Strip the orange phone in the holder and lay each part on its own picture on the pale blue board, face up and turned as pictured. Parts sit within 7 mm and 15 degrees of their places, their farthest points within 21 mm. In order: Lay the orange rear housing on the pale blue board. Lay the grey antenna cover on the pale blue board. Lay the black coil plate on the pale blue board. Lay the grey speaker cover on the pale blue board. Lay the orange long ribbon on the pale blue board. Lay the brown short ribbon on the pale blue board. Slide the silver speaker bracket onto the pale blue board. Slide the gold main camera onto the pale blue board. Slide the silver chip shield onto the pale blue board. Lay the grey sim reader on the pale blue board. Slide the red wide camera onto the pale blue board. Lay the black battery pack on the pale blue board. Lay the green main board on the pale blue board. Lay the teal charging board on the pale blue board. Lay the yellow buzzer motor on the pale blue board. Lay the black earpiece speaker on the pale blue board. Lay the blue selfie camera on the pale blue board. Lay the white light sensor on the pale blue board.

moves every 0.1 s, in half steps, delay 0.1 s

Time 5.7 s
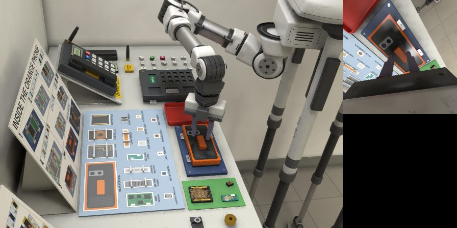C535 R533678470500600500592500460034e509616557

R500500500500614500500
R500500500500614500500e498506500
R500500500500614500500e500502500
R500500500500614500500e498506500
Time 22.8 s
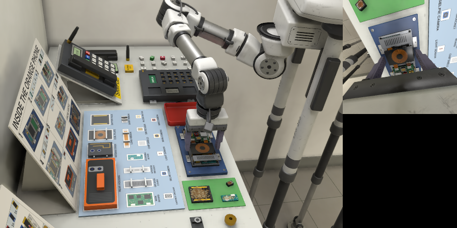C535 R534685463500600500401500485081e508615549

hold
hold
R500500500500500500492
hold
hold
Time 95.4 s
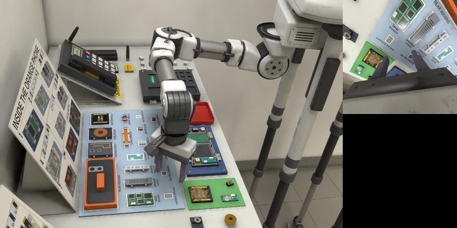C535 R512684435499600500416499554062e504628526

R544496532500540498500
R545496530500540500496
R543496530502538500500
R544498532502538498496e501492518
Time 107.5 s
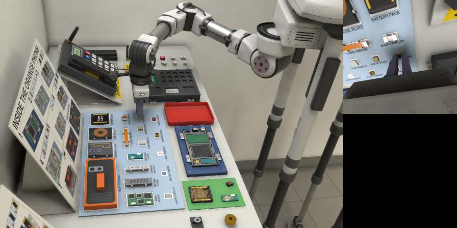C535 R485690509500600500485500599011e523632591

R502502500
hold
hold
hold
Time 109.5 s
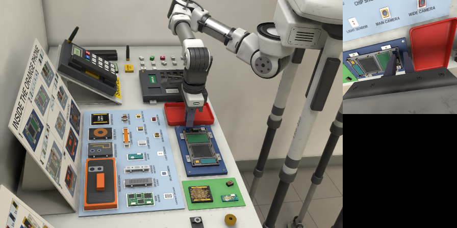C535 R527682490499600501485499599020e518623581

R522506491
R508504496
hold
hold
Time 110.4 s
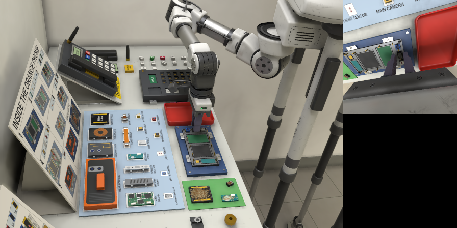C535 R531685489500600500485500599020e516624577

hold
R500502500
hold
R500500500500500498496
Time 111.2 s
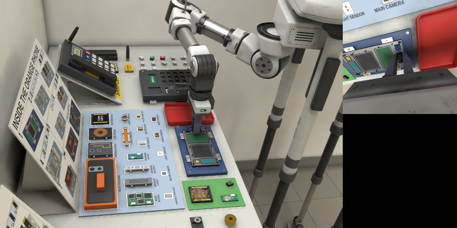C535 R531687489500600500485500599016e516624578

hold
R500500500500500500497
hold
hold
R500500500500500502497
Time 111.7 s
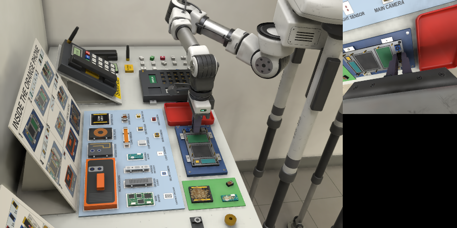C535 R531687489500600500485500599011e516624578

R500492500
R500478500
R498472494
R495478482
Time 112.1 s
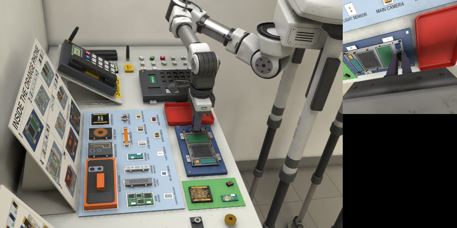C535 R531684488500600500485500599011e516623578

R488488461
R479494437
R474498417e464500418
R471502404e465504406
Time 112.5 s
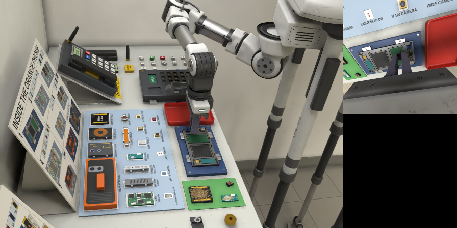C535 R527681476500600500485500599011e511621565

R469504400e469508402
R467504398498500500500e477506403
R467508398
R467510398
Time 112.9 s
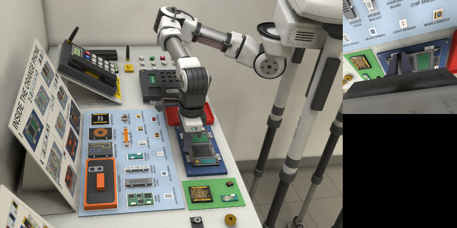C535 R521682457500600500485500599011e506622549

R467510398
R467512398
R469514400
R470518408
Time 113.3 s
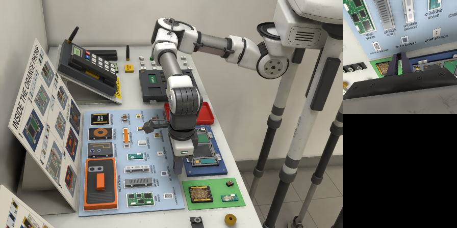C535 R514685436501600500485500599011e505623528

R476518427
R482516451
R489512473
R496506490
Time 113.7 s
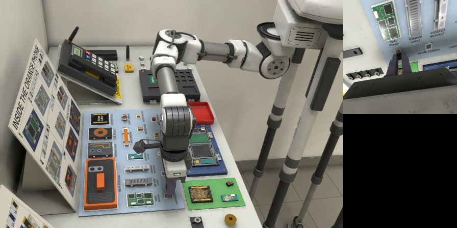C535 R509688422500600500485500599011e506626513

hold
hold
hold
R498508500
R496514502500502500509
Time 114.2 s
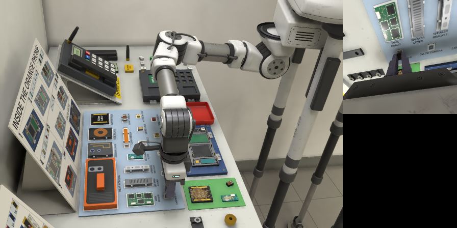C535 R509688422500600500485500599011e506627512

R498512502
hold
hold
R500498500
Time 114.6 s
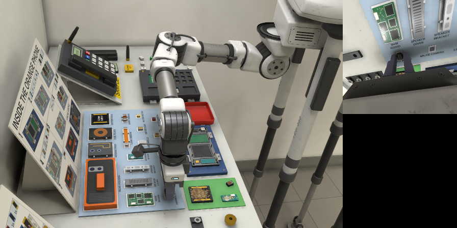C535 R509690422500600500486500599020e506628512

R500490500
R500482502
R504482510
R507486524
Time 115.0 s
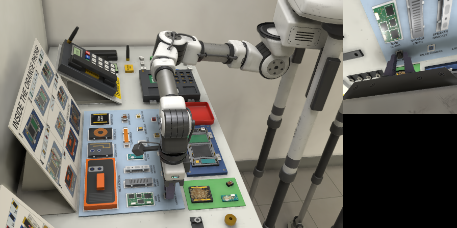C535 R509688422500600499486501599020e506626513

R512488551
R516486575
R522486591e492490586
R525488597e495492592
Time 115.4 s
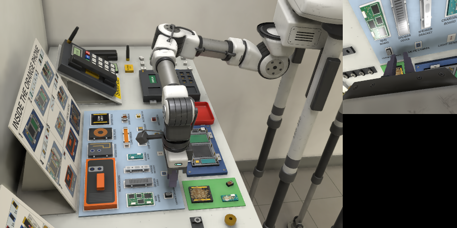C535 R511686432500600499486501599020e505624522

R525492599e501490594
R525492601e507488596
R525492601e511494597
R525492601e517496597
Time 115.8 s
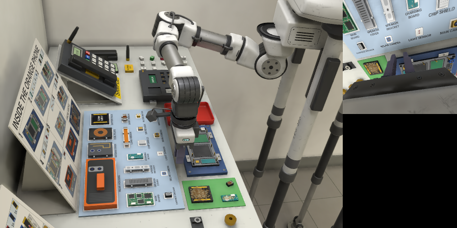C535 R517683455500600499486501599020e506622548

R525496601e523500597
R525498599
R523500593
R520502585
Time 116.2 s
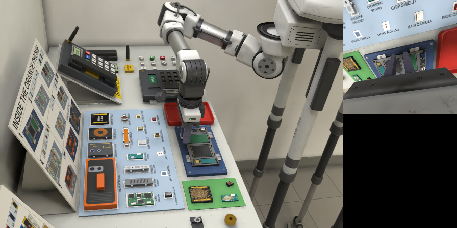C535 R523682476500600499486501599020e512622569

R515504561
R510506539
R505504516502498500500
hold
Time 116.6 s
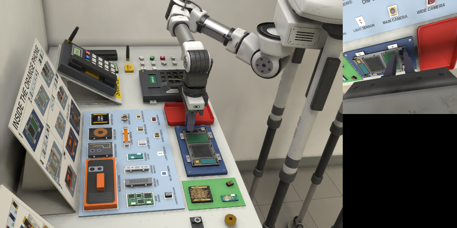C535 R525683487500600499486501599020e516622577

R500500500
hold
R498502500
R500510500
R500518500
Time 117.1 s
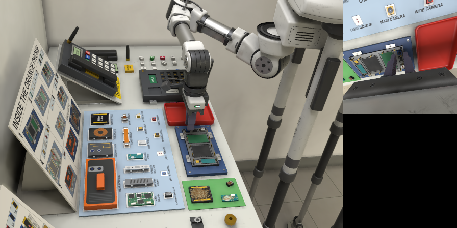C535 R526683488500600500485500599020e516622578

R500518500
R500514500
hold
hold
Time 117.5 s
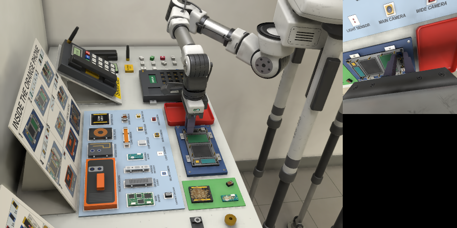C535 R525686488500600500485500599020e516624578

hold
R500500500502500500496
hold
hold
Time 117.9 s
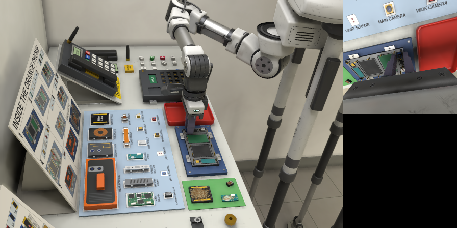C535 R526687488500600500485500599020e516624577

R500500500500500500496
hold
R500500500500500500497
hold
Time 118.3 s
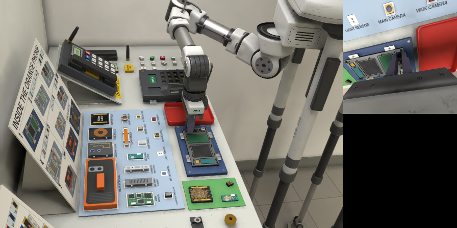C535 R526687488500600500485499599011e516623577

R500500500500500500497
R500492500
R500478500
R496472494
R493480484
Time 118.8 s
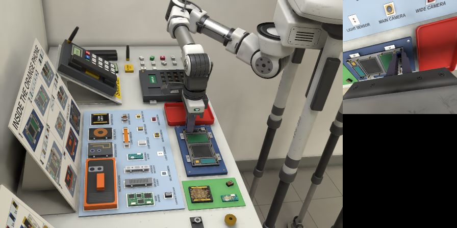C535 R526685488500600501485499599011e516622577

R484492461
R475498437e469504438
R466502416
R463506406
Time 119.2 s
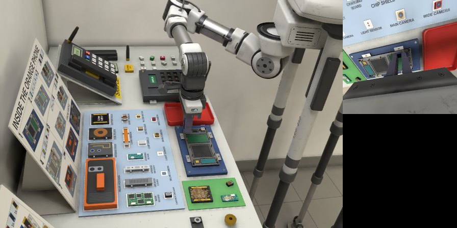C535 R522682480500600501485499599011e512621569

R461510402498500500500
R459514400
R459516402
R462518408
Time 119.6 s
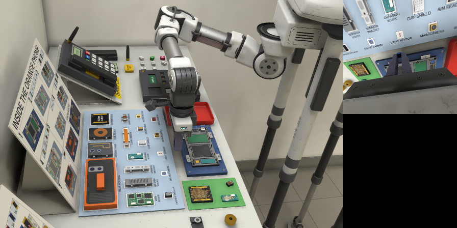C535 R514684460500600500486500599011e506623549

R472518425
R480518449
R487512473
R495506490
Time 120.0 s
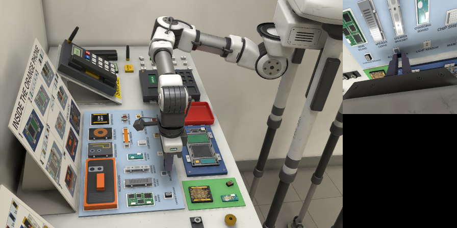C535 R508688443500600500485500599011e504625533

hold
hold
hold
R502508502
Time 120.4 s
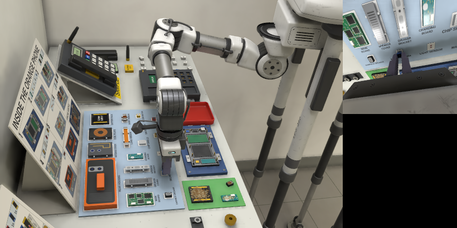C535 R507689443500600500485500599011e504626533

R502514502500500500509
R500512502
hold
hold
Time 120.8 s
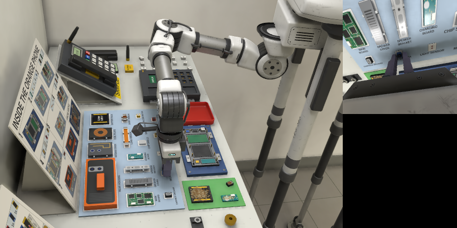C535 R507691443500600500485500599020e504626533

R500498500
R500490500
R502482502
R505482510
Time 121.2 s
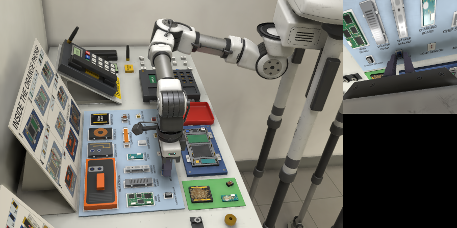C535 R507689443500600500485500599020e504626533

R513484521
R526486541e502494540
R537486562e505492558
R544486576e508490573
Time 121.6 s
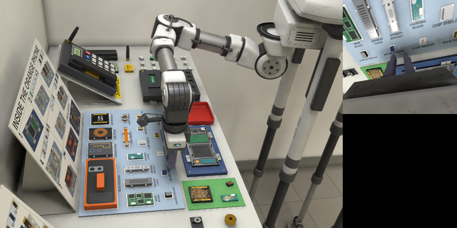C535 R512686451500600500486500599020e505624541

R550486581e512490577
R552488583
R552492585
R552494585
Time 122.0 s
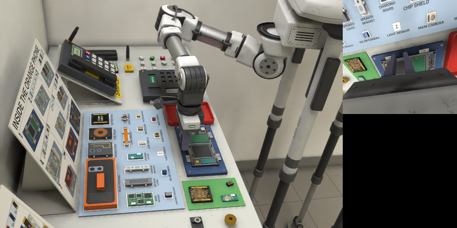C535 R523683469500600500485500599020e508621558

R552496585
R548498580
R543500570
R531504552
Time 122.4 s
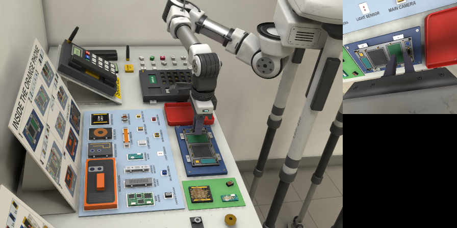C535 R532682484500600499486501599020e513620570

R520506531
R509504514
R504502504
hold
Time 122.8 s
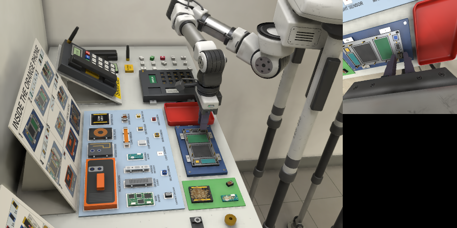C535 R536683490500600500486500599020e517621578

hold
R498510498
R498518498
R500518500e496512496
R500512500e496514498
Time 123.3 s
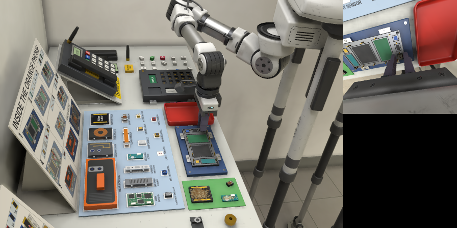C535 R536685489500600500486500599020e516622577

hold
R500502500
hold
R500500500500500500496
hold
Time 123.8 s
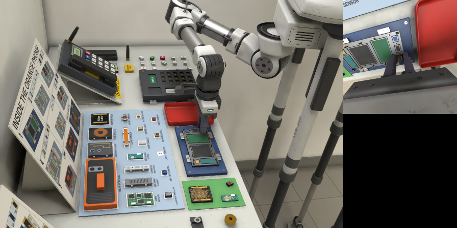C535 R536687489500600500485500599020e516623577

hold
R500500500500500500496
hold
R500500500500500500497
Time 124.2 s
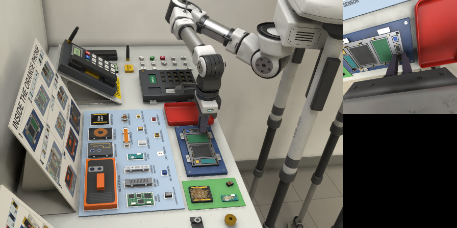C535 R536687489500600500485500599012e516623577

hold
R500500500500500500497
R500492500
R500476500
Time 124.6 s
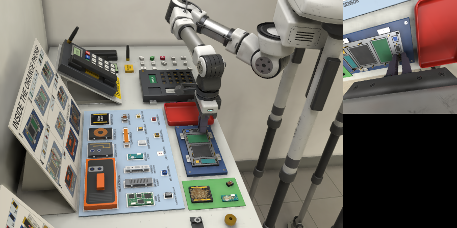C535 R536686489500600500485500599011e516623577

R494472496
R487478489
R473488479
R454496464
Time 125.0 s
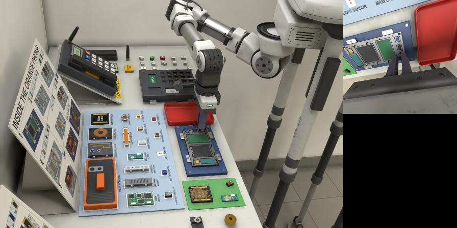C535 R534682488500600500485500599011e516621577

R438502453
R429506444
R425510442
R425514442
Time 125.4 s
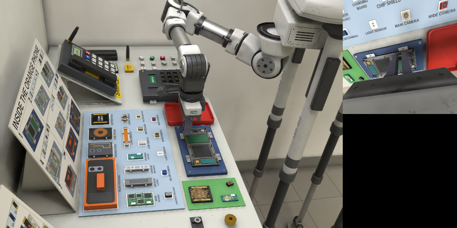C535 R519683476501600500485500599011e511622566

R429518444
R432520449
R444520457
R461520472
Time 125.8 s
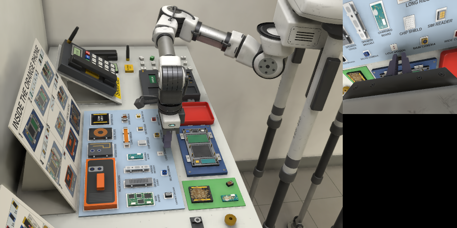C535 R505687466501600500485500599011e507625555

R479516485
R492508494
hold
hold
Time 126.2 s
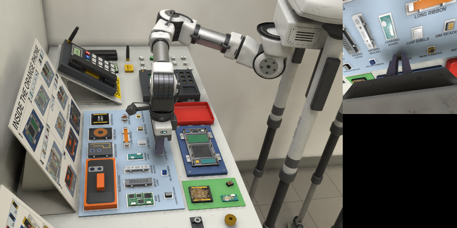C535 R502689463500600500485500599011e506626553

hold
R500506500
R502512502500500502509
R502512502
hold
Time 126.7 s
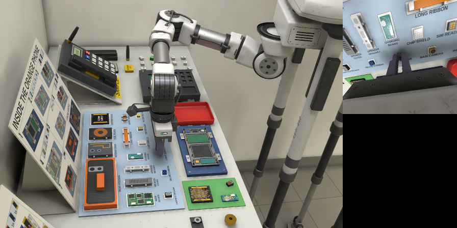C535 R502690464499600500485500599011e506626554

R500500500
R500498500
R500490500
R500480500
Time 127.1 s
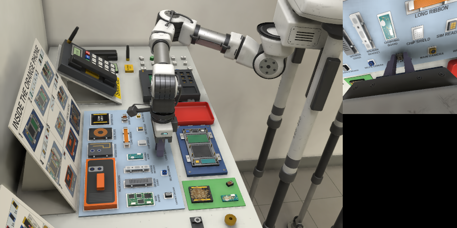C535 R502690464499600500485500599020e506626554

R494472500e502494502
R488464499
R476448501
R466428502500500500540
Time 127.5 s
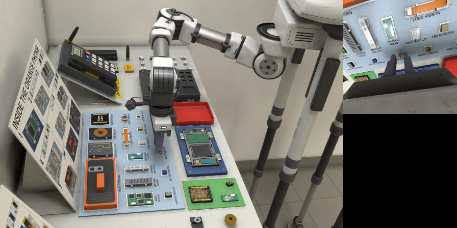C535 R499682464499600500485500599020e507623554

R460418504500500500540
R456414504500500500540
R454414502500500500540
R454418502500500500540
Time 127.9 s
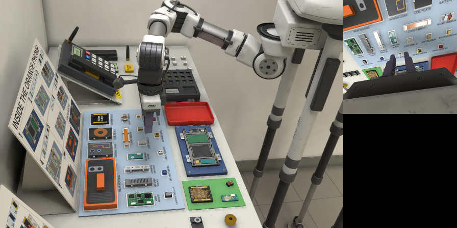C535 R491666465500600500485500599031e508618553

R458428502500500500540
R462438502500500500540
R472460503500500500540
R482480501500500500528
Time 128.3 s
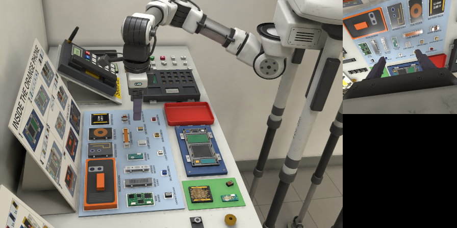C535 R483651465500600500486500599089e509611550

R492492500
R498498500
hold
hold
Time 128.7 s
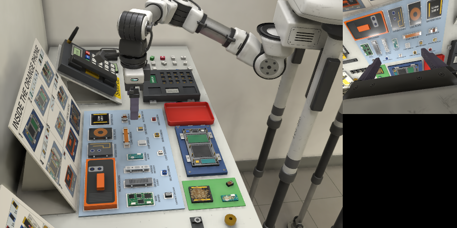C535 R481650465500600500486500599109e510610549

hold
hold
hold
hold
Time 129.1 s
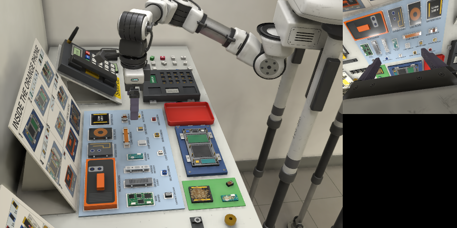C535 R481650465500600500486500599109e510610549

hold
hold
